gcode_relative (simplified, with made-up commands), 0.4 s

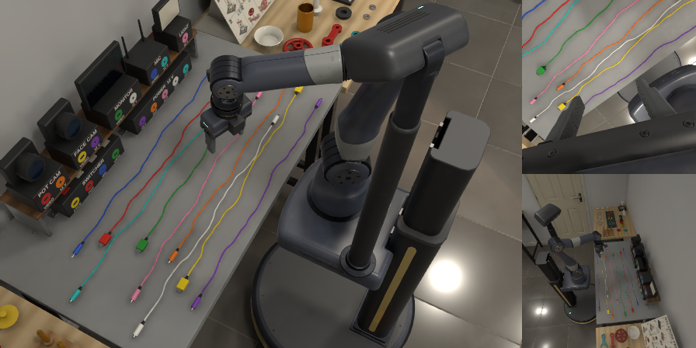R 320 122 302, 11 -4 -99, -36 -93 0, 73. Base. Camera -123 783 1320, 26 -50 -83, -88 -47 0

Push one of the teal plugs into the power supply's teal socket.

G91 G1 X45.6 Y-66.5 Z-46.7 A-2.2 B-4.9 C-15.1 S20.5
